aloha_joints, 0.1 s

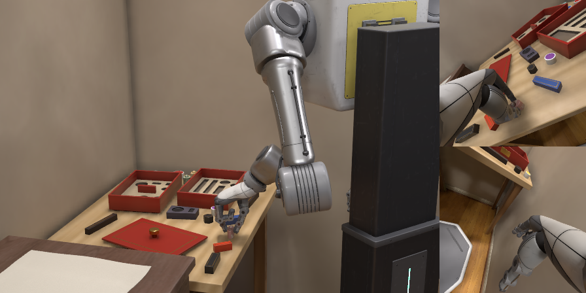R joints -38 26 -30 122 -1 -47 9, 223 -246 766, -12 -6 -99, 93 35 -13, 104, tips 9 -10 133, 25 112 135, 7 113 135, -11 113 131. L joints -40 18 -39 122 -49 -76 89, 221 264 827, 3 3 -100, -64 -76 -4, 4, tips 16 -35 134, 17 -64 135, 7 -47 76, -11 -44 67. Torso joints 883. Base. Camera -1106 1040 1519, 83 -47 -29, -50 -87 -2
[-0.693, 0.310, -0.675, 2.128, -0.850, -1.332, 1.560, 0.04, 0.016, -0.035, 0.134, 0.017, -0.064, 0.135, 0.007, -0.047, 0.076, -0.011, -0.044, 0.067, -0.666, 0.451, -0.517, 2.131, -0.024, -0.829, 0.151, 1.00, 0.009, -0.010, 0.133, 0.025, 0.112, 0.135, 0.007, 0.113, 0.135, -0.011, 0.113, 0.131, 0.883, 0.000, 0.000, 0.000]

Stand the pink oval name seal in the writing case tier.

[-0.687, 0.305, -0.672, 2.164, -0.840, -1.359, 1.525, 0.00, 0.017, -0.048, 0.130, 0.019, -0.053, 0.132, 0.007, -0.047, 0.073, -0.011, -0.044, 0.064, -0.666, 0.451, -0.517, 2.130, -0.024, -0.829, 0.151, 1.00, 0.009, -0.010, 0.133, 0.025, 0.112, 0.135, 0.007, 0.113, 0.135, -0.011, 0.113, 0.131, 0.883, 0.000, 0.000, 0.000]
